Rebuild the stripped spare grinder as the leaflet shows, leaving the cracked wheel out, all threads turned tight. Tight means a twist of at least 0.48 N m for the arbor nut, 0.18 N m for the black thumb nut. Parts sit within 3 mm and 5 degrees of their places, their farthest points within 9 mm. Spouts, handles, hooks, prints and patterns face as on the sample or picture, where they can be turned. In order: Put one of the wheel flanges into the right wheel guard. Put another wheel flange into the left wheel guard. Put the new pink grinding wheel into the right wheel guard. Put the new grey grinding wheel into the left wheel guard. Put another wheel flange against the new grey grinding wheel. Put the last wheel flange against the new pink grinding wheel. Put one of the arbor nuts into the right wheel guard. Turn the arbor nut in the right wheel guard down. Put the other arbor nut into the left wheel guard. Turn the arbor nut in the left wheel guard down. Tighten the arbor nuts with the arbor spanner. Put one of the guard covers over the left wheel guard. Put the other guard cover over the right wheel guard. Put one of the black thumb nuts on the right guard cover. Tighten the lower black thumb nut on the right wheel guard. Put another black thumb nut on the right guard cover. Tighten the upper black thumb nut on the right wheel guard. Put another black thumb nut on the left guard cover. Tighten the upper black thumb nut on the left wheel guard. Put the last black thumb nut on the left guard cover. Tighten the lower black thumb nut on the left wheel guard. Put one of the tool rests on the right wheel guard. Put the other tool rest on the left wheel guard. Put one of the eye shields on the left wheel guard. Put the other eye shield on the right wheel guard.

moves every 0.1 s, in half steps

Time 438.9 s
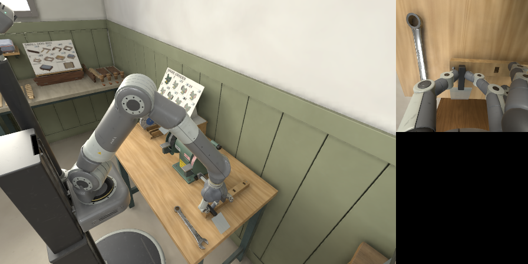C536 R525708388498600503579500562010t500482675i530606671m500515677r470606670e459566381

R500462500500502500500i500492505r500492505
R500436503501508498500
R503418507501516498500
R503414517500526500500
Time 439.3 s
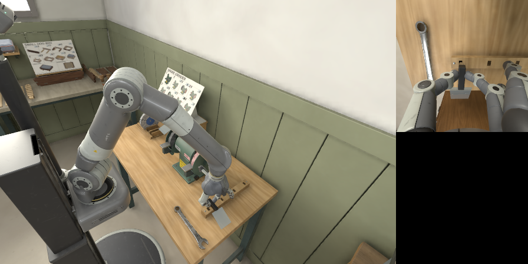C536 R525695388499600504582498557009t500482675i530599675m500515677r470599675e451561381

R501422530500534500500
R498432538500538500500
R495438538502538501500
R495442535502536501500
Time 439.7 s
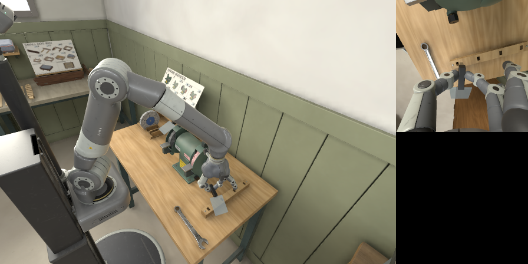C536 R525679396501600504595498532009t500482675i530598675m500515677r470598675e441557385

R495446535500536503500
R494448537499538502500
R495450538500538500500
R495452535502536501500
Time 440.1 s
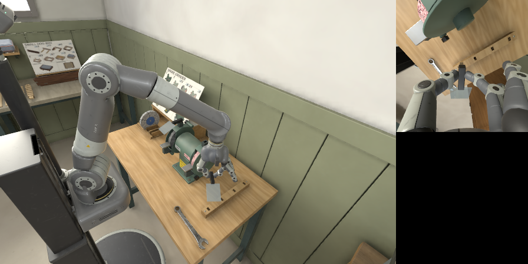C536 R524667404502600504600498503009t500482675i530598675m500515677r470598675e435555387

R493452534500536503500
R495452535499536502500
R494452537499536502500
R494452537499536502500
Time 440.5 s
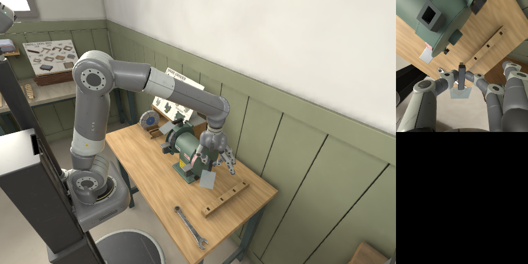C536 R522656412501600503597499475009t500482675i530598675m500515677r470598675e431554388

R494454537498538503500
R491452540499538502500
R490452542499536502500
R489452544498536503500
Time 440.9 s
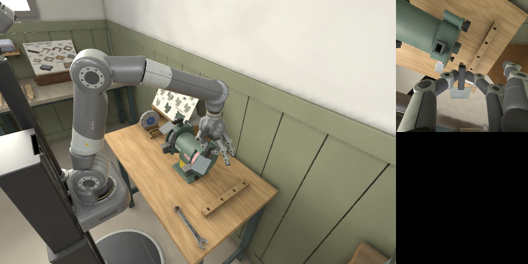C536 R520646420501600502586500448009t500482675i530598675m500515677r470598675e428553390

R489452546498536503500
R485456556497536500500
R479462561497534500500
R480478549499526502500
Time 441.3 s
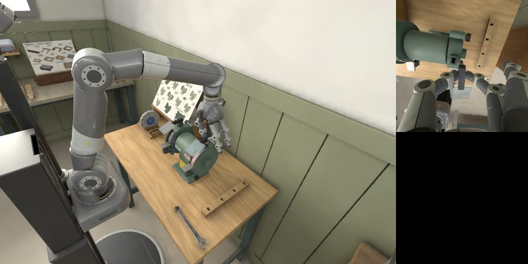C536 R517636432500600499568499427009t500482675i530598675m500515677r470598675e428553392

R485496531499516502500
R492502514499508502500
hold
hold
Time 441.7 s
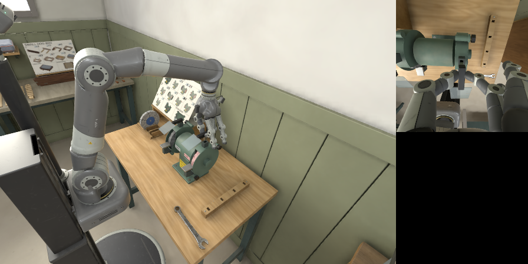C536 R515636437499600498562499421009t500482675i530598675m500515677r470598675e428553393

hold
hold
R499502502498500499500
R499506502495498497500
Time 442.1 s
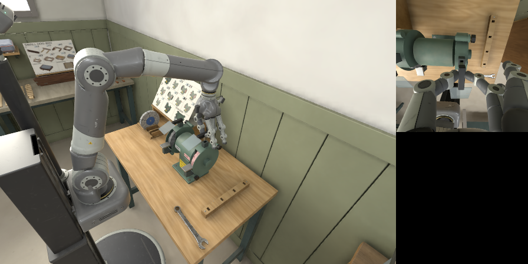C536 R515636437499600498562499421009t500482675i530598675m500515677r470598675e428553393

R499512502
R500516500498500499500
R501514498
R501510498
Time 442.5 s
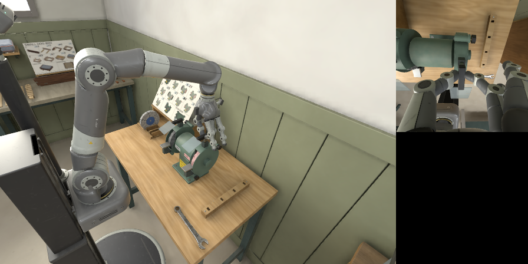C536 R515639437501600496562497422009t500482675i530598675m500515677r470598675e428553394

R500510500
R500510500
R500506500
hold
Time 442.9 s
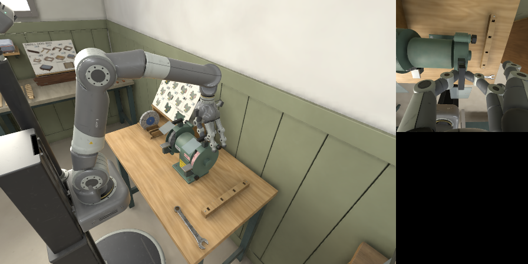C536 R515641437501600496562497422009t500482675i530598675m500515677r470598675e428553394

hold
R500510500
R500520500
R500522500
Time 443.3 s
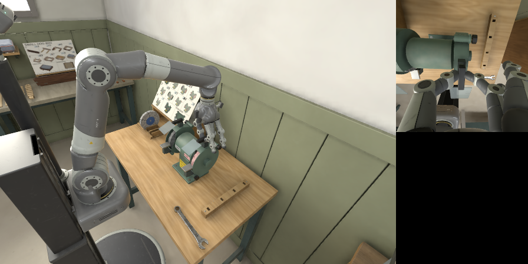C536 R515643437501600496562497422009t500482675i530598675m500515677r470598675e429554394

R500518500
R498510499
hold
hold
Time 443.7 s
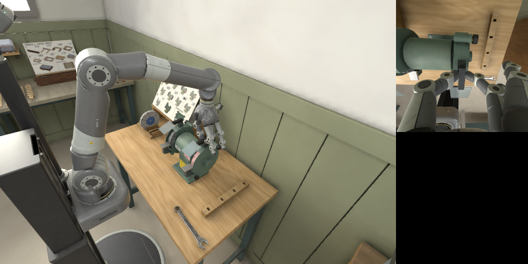C536 R515645437501600496562496422009t500482675i530598675m500515677r470598675e429554394

Rt500513495m500479491
R500502500t500504499m500492498
Rt500499500m500501500
R500502500t500498500m500502500
R500500500t500497500m500503500
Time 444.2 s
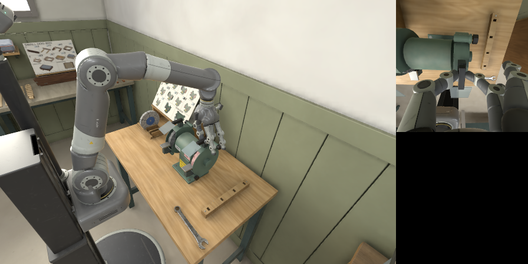C536 R515645437501600496562497422013t500481675i530598675m500517678r470598675e429554394

R500496500t500496500m500504500
R500482500t500494500i500513492m500506500r500513492
R500472500t500496500i500519487r500516490
R500478500i500520487m500503500r500516490
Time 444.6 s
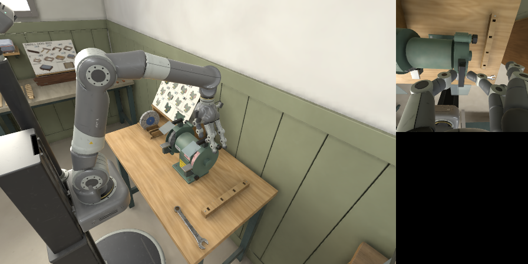C536 R515641437501600496562497422023t500476675i530607670m500522678r470607670e428553394

Ri500515489r500515489
Ri500510492r500511491
Rr500509493
R500496497t500495500i500505496m500505500
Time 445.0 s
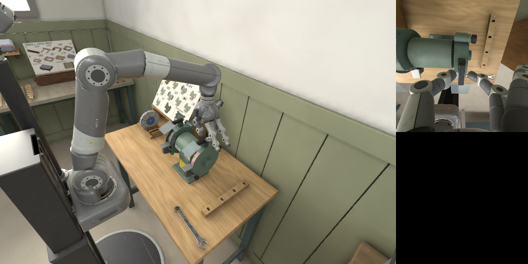C536 R515641437501600496562497422025t500475675i530620661m500523678r470622659e428553394

R498476486t500486500m500513500
R497456473t500483500m500517500
R492446455m500513500
R490446444t500492500
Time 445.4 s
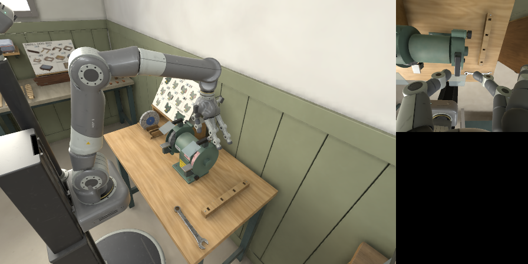C536 R514633431501600496562496422053t500461675i530625657m500538678r470624657e424552391

R489452446
R491462457
R496480478
hold
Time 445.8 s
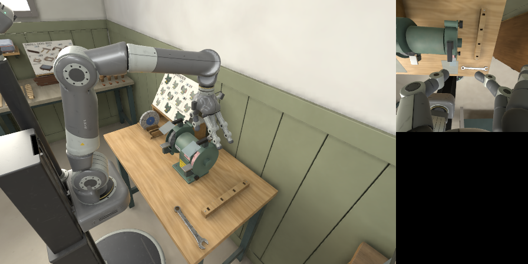C536 R512624422501600497562497422059t500458675i530625657m500540678r470624657e419551388

hold
hold
hold
hold
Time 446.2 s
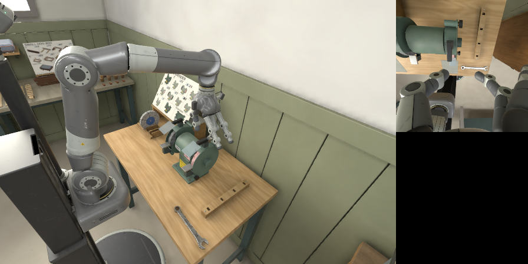C536 R512624422501600496562497422059t500458675i530625657m500540678r470624657e420551388

R500500500
hold
hold
hold
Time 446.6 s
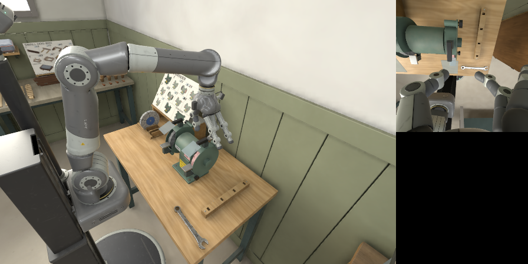C536 R512624422501600496562497422059t500458675i530625657m500540678r470624657e420551388

hold
hold
hold
hold
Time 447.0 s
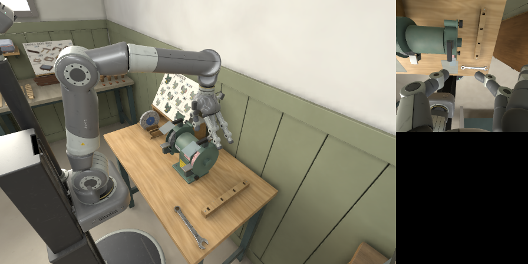C536 R512624422501600496562497422059t500458675i530625657m500540678r470624657e420551388

done
